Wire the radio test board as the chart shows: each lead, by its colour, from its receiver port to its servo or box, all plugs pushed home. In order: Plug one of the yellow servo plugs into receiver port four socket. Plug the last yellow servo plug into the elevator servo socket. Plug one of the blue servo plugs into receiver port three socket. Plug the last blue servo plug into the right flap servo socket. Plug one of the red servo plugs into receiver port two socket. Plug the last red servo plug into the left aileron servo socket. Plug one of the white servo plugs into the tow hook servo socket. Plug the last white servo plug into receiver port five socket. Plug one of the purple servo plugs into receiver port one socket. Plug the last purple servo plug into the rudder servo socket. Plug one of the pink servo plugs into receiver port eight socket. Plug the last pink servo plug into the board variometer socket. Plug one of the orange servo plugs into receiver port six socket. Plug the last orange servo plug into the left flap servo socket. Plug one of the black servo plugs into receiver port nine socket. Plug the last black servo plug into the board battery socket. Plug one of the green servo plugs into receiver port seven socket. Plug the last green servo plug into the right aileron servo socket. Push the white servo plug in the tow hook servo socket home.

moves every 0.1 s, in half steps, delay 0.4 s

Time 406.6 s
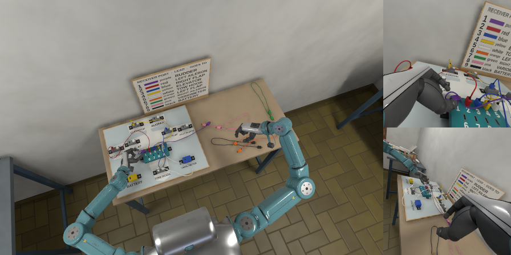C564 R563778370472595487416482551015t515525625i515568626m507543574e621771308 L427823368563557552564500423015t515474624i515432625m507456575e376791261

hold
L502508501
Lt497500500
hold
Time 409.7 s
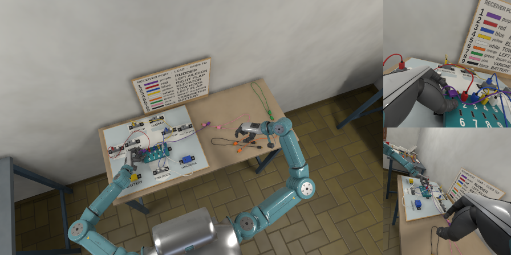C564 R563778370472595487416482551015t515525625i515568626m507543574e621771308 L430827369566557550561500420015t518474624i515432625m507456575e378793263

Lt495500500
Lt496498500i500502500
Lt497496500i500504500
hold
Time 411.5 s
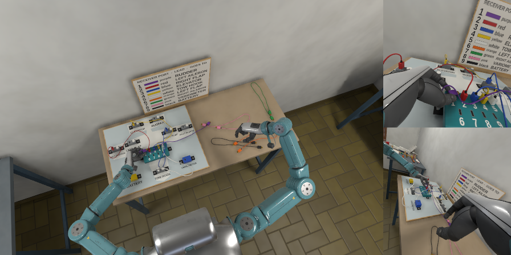C564 R563778370472595487416482551015t515525625i515568626m507543574e621771308 L430828369566557550560500420003t518462625i516433625m507456575e378794263

Lm500500497
Lt498489496m500500497
Lm500500497
hold
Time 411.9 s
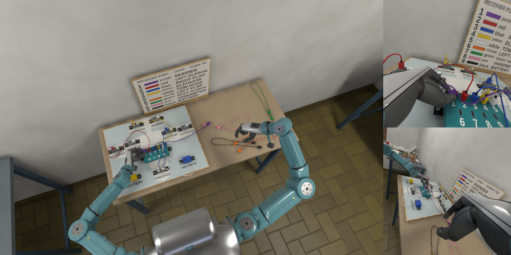C564 R563778370472595487416482551015t515525625i515568626m507543574e621771308 L430828369565557550560500420000t519460624i516434625m507456572e378794263

Lm500500497
hold
L500502500
L501490498496500507500m500500497
L503474499492502514500e496460514
L504468500489506521500t499491497i501511497m500500497e498446522
L503472502485508528500t499495499i500507499m500499498
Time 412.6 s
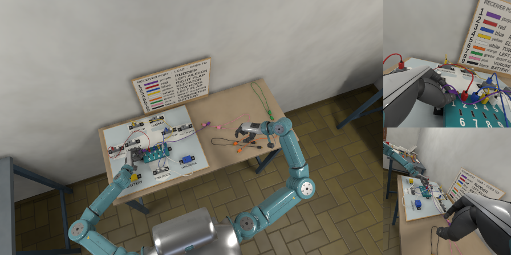C564 R563778370472595487416482551015t515525625i515568626m507543574e621771308 L430828370565557550560500420000t519460624i516434625m507456566e378794263

L505480503482508533500t500496499i500505499m500499500
L505482503483508534500
L506484501483508534500m500500502
L506484501483508534500
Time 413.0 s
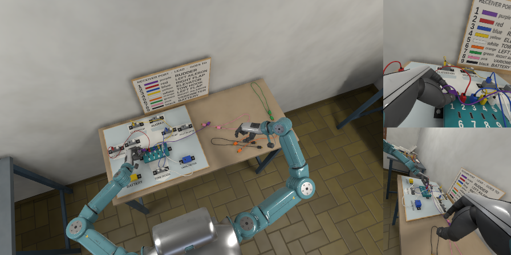C564 R563778370472595487416482551015t515525625i515568626m507543574e621771308 L430823369559568544558502419000t517461624i516434625m507456563e378784267

L508486503482508533500
L508490503482508533500e527458536
L507490504483508534500
L507490504483508534500
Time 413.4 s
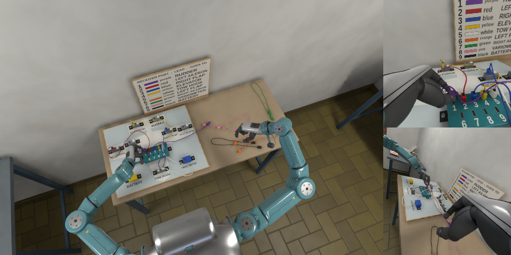C564 R563778370472595487416482551015t515525625i515568626m507543574e621771308 L431820369542585532552506415002t517461624i515434625m507455564e381775274

L510492504483508532500
L508494503483508532500
L508494503483508534500
L508496503483506534500
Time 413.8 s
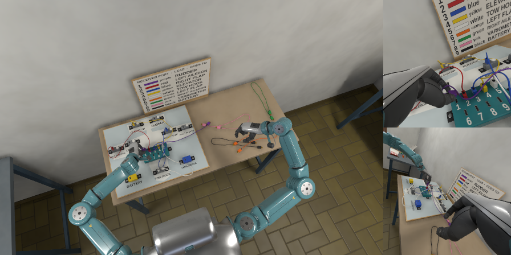C564 R563778370472595487416482551015t515525625i515568626m507543574e621771308 L431819369523595520546508412002t517461624i515434625m507455565e386769280

L510496504484506533500e546472531
L508500503484508533500
L508500503483508534500t501494498
L508502503482508533500
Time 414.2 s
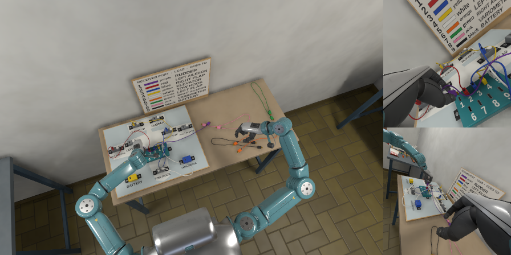C564 R562778370472595487416482551015t515525625i515568626m507543574e621771308 L432817369496600506538507408002t517461624i515434625m507455565e397762289

L508502503482508533500
L506506501484508533500
L506512501486506529500
L506516501489504521500
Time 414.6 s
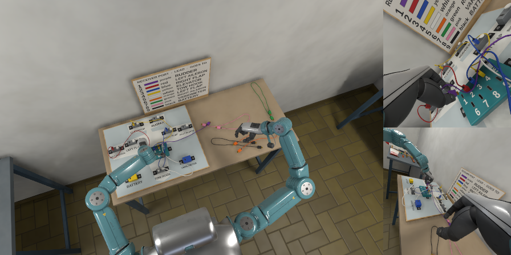C564 R562778370472595487416482551015t515525625i515568626m507543574e621771308 L433817369471596494532504405001t517461624i515434625m507455565e407759295

L504512500494504513500
hold
L500500500500500500500
hold
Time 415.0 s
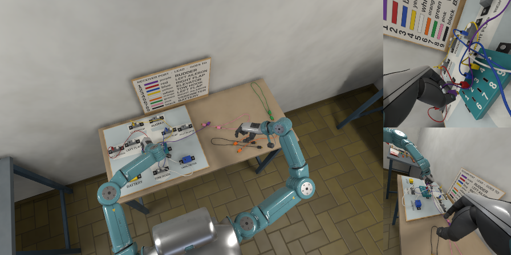C564 R563778370472595487416482551015t515525625i515568626m507543574e621771308 L434818370450586486526500404001t517461624i515434625m507455565e417759300

hold
hold
hold
L502510501502496504500
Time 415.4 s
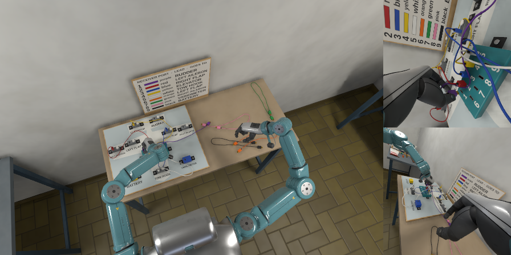C564 R562778370472595487416482551015t515525625i515568626m507543574e621771308 L434819369447583485525499403001t517461624i515434625m507455565e418760300

L505518503503492507500
L505516503501494506500
L502510501501496503500
L498506499494496499500
L498504499490496496500
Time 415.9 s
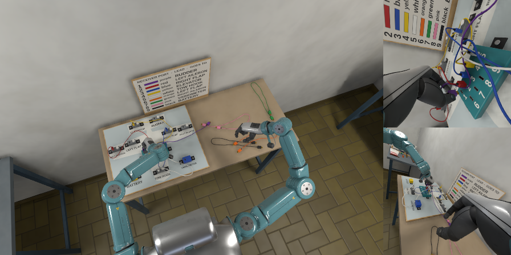C564 R562778370472595487416482551015t515525625i515568626m507543574e621771308 L434821370446583485527500404001t517461624i515434625m507455565e420761301

L500504500504496500500t498496499e506494501
L501504498519494507500t498494498i501507498e503494499
L501504498t499493498i502509498m500500499
L500506500503498502500t500491497i502510498
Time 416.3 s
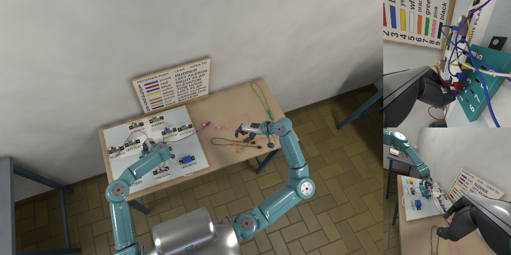C564 R563778370472595487416482551015t515525625i515568626m507543574e621771308 L434822370446582481531499405001t518461624i515434625m507455565e422763302

L499506502494500499500t501490496i502511497
L500504500489502495500t501489496i501512497m500500499
L500504500492502495500t501488496i501513497
hold
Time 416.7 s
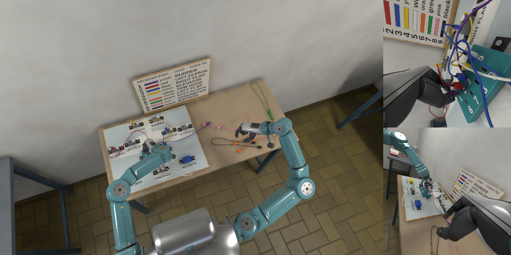C564 R563778370472595487416482551015t515525625i515568626m507543574e621771308 L434823370444582486534507406001t515461624i515434625m507455564e423762302

Lt501489496
Lt501489496i502514496
hold
hold
